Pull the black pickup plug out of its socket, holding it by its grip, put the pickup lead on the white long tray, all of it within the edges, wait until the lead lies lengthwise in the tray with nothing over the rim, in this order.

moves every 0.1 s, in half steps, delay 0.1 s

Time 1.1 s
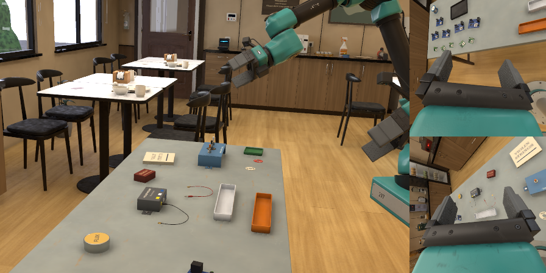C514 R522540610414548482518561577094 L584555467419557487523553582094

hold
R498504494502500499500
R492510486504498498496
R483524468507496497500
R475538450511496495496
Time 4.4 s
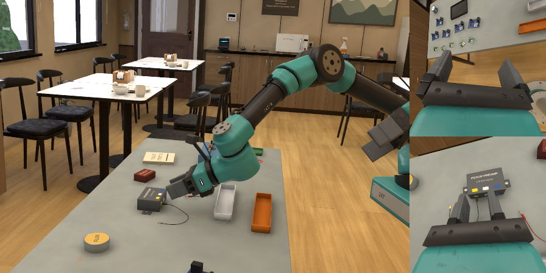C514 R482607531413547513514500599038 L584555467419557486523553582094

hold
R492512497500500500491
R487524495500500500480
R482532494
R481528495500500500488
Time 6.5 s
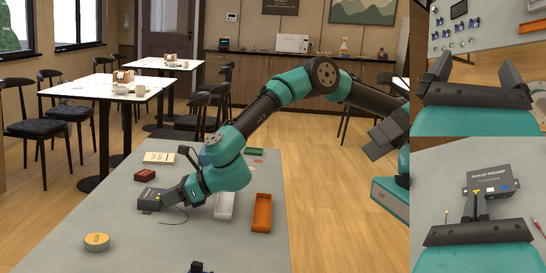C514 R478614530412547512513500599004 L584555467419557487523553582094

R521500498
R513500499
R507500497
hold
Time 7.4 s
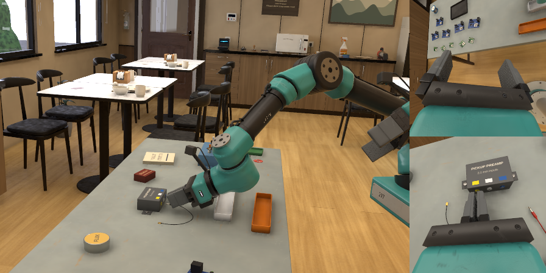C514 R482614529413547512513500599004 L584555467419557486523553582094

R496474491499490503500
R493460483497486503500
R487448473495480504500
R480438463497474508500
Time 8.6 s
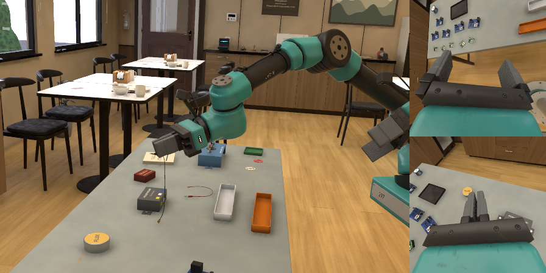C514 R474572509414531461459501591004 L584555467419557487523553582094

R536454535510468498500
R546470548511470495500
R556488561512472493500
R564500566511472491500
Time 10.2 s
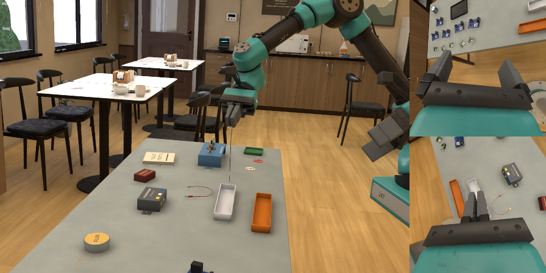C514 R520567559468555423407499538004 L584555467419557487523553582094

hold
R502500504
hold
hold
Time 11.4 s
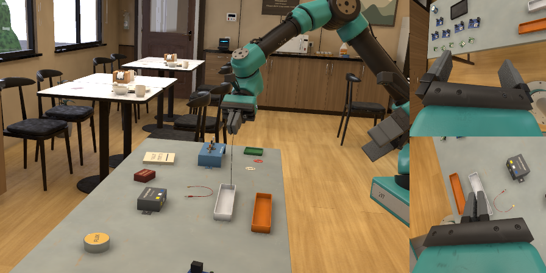C514 R521574559473559424406502535004 L584555467419557486523553582094

R490528435509488501500
R492530428509488501500
R490534433509488501500
R490540435509488501500
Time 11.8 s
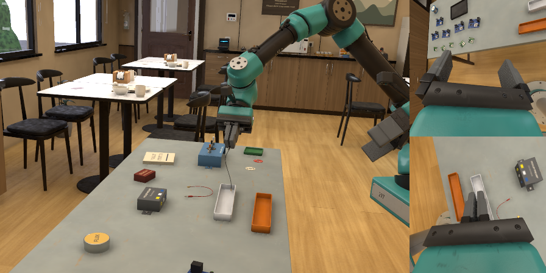C514 R519580545480564426404500526004 L584555467419557486523553582094

R493548440508490499500
R492554445510492498500
R492558449510492498500
R492564454510492498500
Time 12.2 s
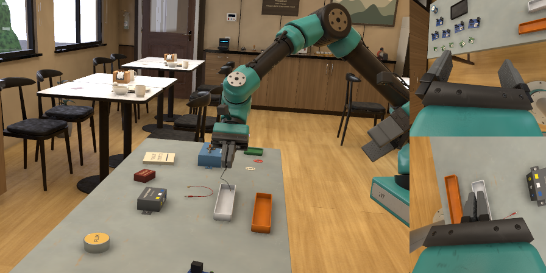C514 R517591532486570430402499519004 L584555467419557486523553582094

R491566458510492498500
R492564464510494498500
R493562473510496498500
R497556482510498498500
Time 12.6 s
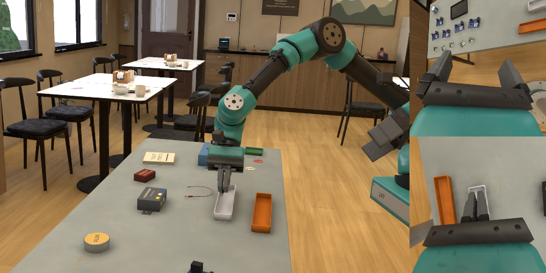C514 R515605524491575434401500513004 L584555467419557486523553582094

R498548490510500498500
R500538496509500501500
R501526497507500501500
R499514498
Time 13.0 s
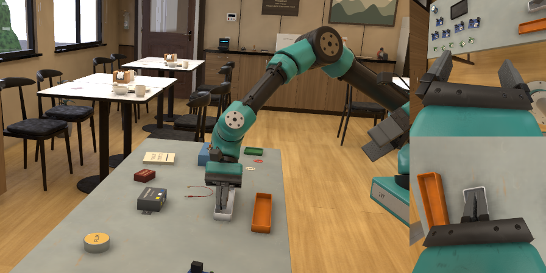C514 R515615522492579439401500513004 L584555467419557486523553582094

hold
hold
hold
hold
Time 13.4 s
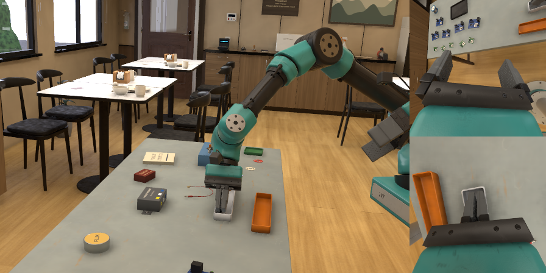C514 R515616521492580440401499513004 L584555467419557486523553582094

R500500500500500500510
R500500500500500500506
hold
hold
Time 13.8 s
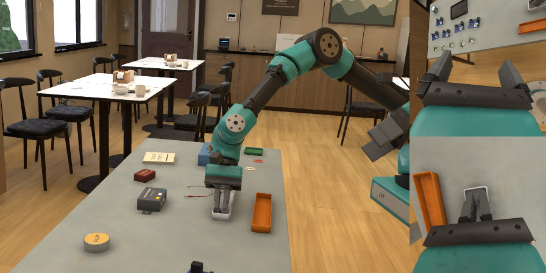C514 R515616521492580440401499513009 L584555467419557487523553582094

R501494502
R502478504
R501458508499500498500
R502442516497500499500
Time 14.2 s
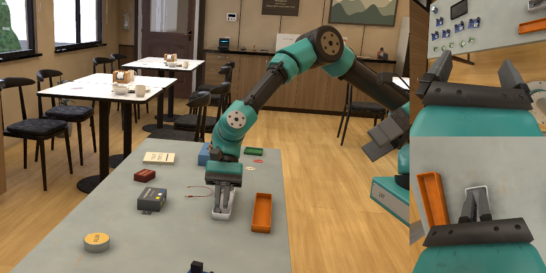C514 R515613522492580440401500513009 L584555467419557487523553582094

R504432531491498499500
R507428547483498501500
R508428562477500501500
R509428568473500503500
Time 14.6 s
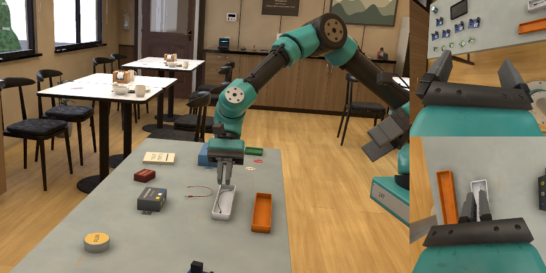C514 R516598530492574433401501512009 L584555467419557487523553582094

R507432564473500503536
R506444552476500504500
R505460537483500505500
R503482518
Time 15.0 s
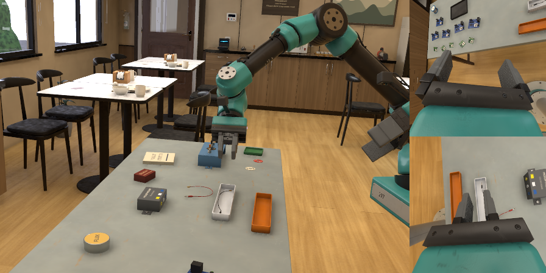C514 R517585543490561421401500513029 L584555467419557487523553582094

hold
R500502500
hold
hold
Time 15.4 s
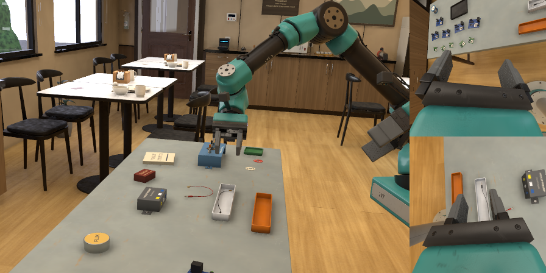C514 R518583544490559420401500512045 L584555467419557487523553582094

hold
hold
hold
hold
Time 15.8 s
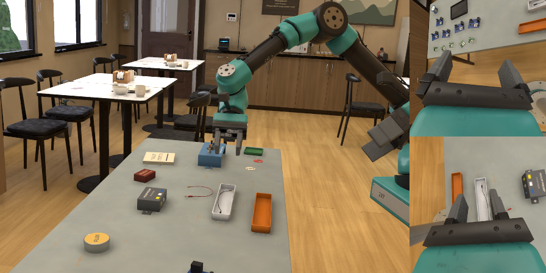C514 R518583544490559420401500512045 L584555467419557487523553582094

hold
hold
hold
hold
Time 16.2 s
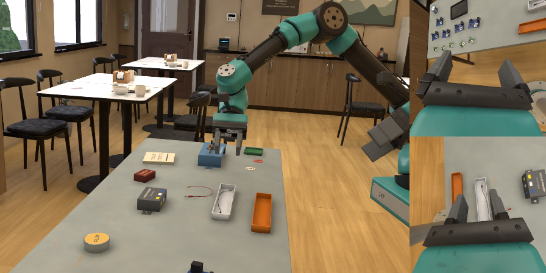C514 R518583544490559420401500512045 L584555467419557487523553582094

hold
hold
hold
hold
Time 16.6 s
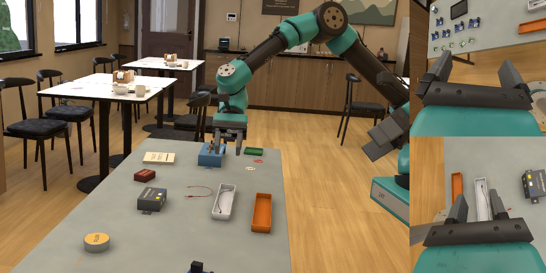C514 R518583544490559420401500512045 L584555467419557487523553582094

hold
hold
hold
hold
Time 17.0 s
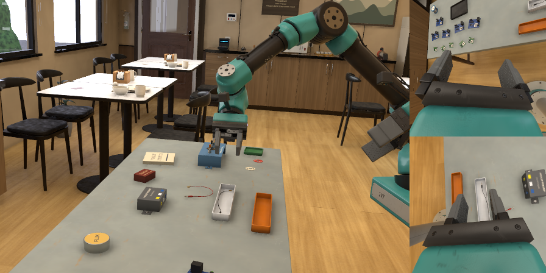C514 R518583544490559420401500512045 L584555467419557486523553582094

done
